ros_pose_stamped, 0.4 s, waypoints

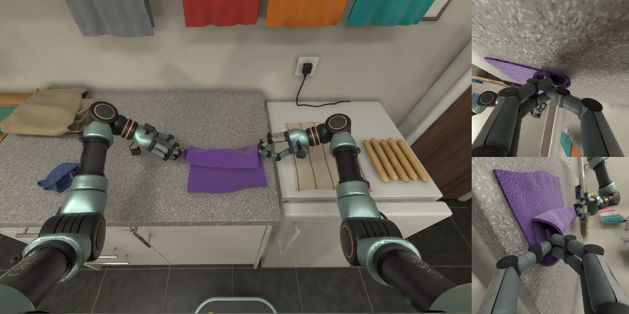R 579 -90 193, 0 91 -42, 20 41 89, 0, tips 0 -7 142, 12 9 144, -12 9 144. L 579 185 193, 0 -79 -61, 98 12 -16, 0, tips 0 2 138, 12 -5 142, -12 -5 142. Base. Head 0 52. Camera 130 0 731, 62 0 -79, 0 -100 0
right_pose: {position: {x: 0.5787, y: -0.0902, z: 0.1928}, orientation: {x: -0.082, y: -0.839, z: -0.536, w: 0.055}}
right_gripper: {position: 0.0000}
right_thumb: {thumb_x: 0.0000, thumb_y: -0.0075, thumb_z: 0.1421}
right_index: {index_x: 0.0115, index_y: 0.0092, index_z: 0.1442}
right_middle: {middle_x: -0.0115, middle_y: 0.0092, middle_z: 0.1443}
left_pose: {position: {x: 0.5786, y: 0.1853, z: 0.1930}, orientation: {x: 0.568, y: 0.697, z: -0.340, w: 0.278}}
left_gripper: {position: 0.0000}
left_thumb: {thumb_x: 0.0000, thumb_y: 0.0016, thumb_z: 0.1384}
left_index: {index_x: 0.0115, index_y: -0.0049, index_z: 0.1418}
left_middle: {middle_x: -0.0115, middle_y: -0.0052, middle_z: 0.1420}
base: {forward: 0.0000, left: 0.0000, turn_left: 0.000}
head: {pan: -0.002, tilt: 0.901}

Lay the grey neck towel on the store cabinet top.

right_pose: {position: {x: 0.5786, y: -0.1199, z: 0.2049}, orientation: {x: -0.085, y: -0.839, z: -0.535, w: 0.059}}
right_gripper: {position: 0.0121}
right_thumb: {thumb_x: 0.0000, thumb_y: -0.0153, thumb_z: 0.1458}
right_index: {index_x: 0.0115, index_y: 0.0142, index_z: 0.1464}
right_middle: {middle_x: -0.0115, middle_y: 0.0142, middle_z: 0.1465}
left_pose: {position: {x: 0.5785, y: 0.2148, z: 0.2060}, orientation: {x: 0.568, y: 0.696, z: -0.340, w: 0.278}}
left_gripper: {position: 0.0132}
left_thumb: {thumb_x: 0.0000, thumb_y: 0.0156, thumb_z: 0.1454}
left_index: {index_x: 0.0115, index_y: -0.0149, index_z: 0.1468}
left_middle: {middle_x: -0.0115, middle_y: -0.0142, middle_z: 0.1470}
base: {forward: 0.0000, left: 0.0002, turn_left: 0.000}
head: {pan: -0.002, tilt: 0.899}
